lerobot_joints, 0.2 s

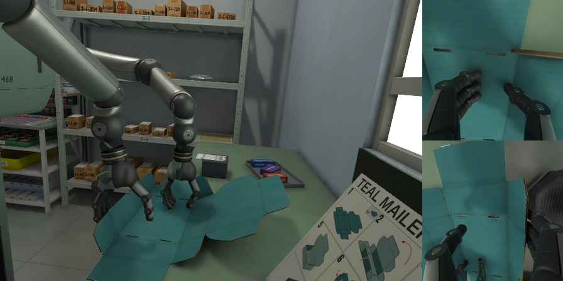R joints 105 24 -127 114 -56 -11 -3, 492 -125 862, 21 -1 -98, -98 2 -21, 102, tips 0 -58 146, 23 62 147, 0 61 147, -23 62 147. L joints 87 9 -110 67 -70 5 -33, 593 60 821, 0 0 -100, 100 -3 0, 39, tips 0 29 145, 23 -28 147, 0 -28 147, -23 -28 147. Torso joints 741. Base. Camera 737 -710 1218, -8 97 -23, 99 9 7
{"right_j1.pos": 105.0, "right_j2.pos": 24.0, "right_j3.pos": -127.1, "right_j4.pos": 114.2, "right_j5.pos": -56.2, "right_j6.pos": -11.3, "right_j7.pos": -3.1, "right_grip.pos": 81, "right_thumb_x.pos": 0.0, "right_thumb_y.pos": -58.0, "right_thumb_z.pos": 146.1, "right_index_x.pos": 23.0, "right_index_y.pos": 62.1, "right_index_z.pos": 147.1, "right_middle_x.pos": 0.0, "right_middle_y.pos": 61.3, "right_middle_z.pos": 147.3, "right_ring_x.pos": -23.0, "right_ring_y.pos": 61.9, "right_ring_z.pos": 147.5, "left_j1.pos": 86.6, "left_j2.pos": 9.3, "left_j3.pos": -109.8, "left_j4.pos": 66.7, "left_j5.pos": -69.9, "left_j6.pos": 5.0, "left_j7.pos": -32.6, "left_grip.pos": 31, "left_thumb_x.pos": 0.0, "left_thumb_y.pos": 29.2, "left_thumb_z.pos": 145.0, "left_index_x.pos": 23.0, "left_index_y.pos": -27.9, "left_index_z.pos": 146.7, "left_middle_x.pos": 0.0, "left_middle_y.pos": -27.9, "left_middle_z.pos": 146.7, "left_ring_x.pos": -23.0, "left_ring_y.pos": -27.9, "left_ring_z.pos": 146.6, "t1.pos": 741.3, "forward.pos": 0.0, "left.pos": 0.0, "turn_left.pos": 0.0}

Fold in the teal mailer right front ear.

{"right_j1.pos": 102.9, "right_j2.pos": 31.3, "right_j3.pos": -125.7, "right_j4.pos": 115.5, "right_j5.pos": -58.0, "right_j6.pos": -12.9, "right_j7.pos": -8.9, "right_grip.pos": 76, "right_thumb_x.pos": 0.0, "right_thumb_y.pos": -56.9, "right_thumb_z.pos": 145.6, "right_index_x.pos": 23.0, "right_index_y.pos": 60.7, "right_index_z.pos": 147.1, "right_middle_x.pos": 0.0, "right_middle_y.pos": 59.1, "right_middle_z.pos": 147.3, "right_ring_x.pos": -23.0, "right_ring_y.pos": 59.7, "right_ring_z.pos": 147.5, "left_j1.pos": 85.7, "left_j2.pos": 9.3, "left_j3.pos": -110.2, "left_j4.pos": 66.4, "left_j5.pos": -68.8, "left_j6.pos": 4.5, "left_j7.pos": -33.1, "left_grip.pos": 34, "left_thumb_x.pos": 0.0, "left_thumb_y.pos": 32.2, "left_thumb_z.pos": 146.0, "left_index_x.pos": 23.0, "left_index_y.pos": -28.1, "left_index_z.pos": 148.2, "left_middle_x.pos": 0.0, "left_middle_y.pos": -28.0, "left_middle_z.pos": 147.0, "left_ring_x.pos": -23.0, "left_ring_y.pos": -28.0, "left_ring_z.pos": 147.0, "t1.pos": 740.1, "forward.pos": 0.0, "left.pos": 0.0, "turn_left.pos": 0.0}
